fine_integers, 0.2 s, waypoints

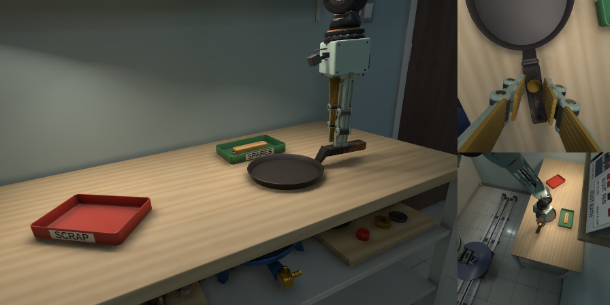R 772 389 884, 0 0 -100, 91 -42 0, 33. Camera 241 927 1115, 87 -35 -34, -40 -91 -8
77219,38867,88424,-26499,-16868,90,3269

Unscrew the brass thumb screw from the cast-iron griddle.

77205,38855,88433,-29011,-12092,-43,3273
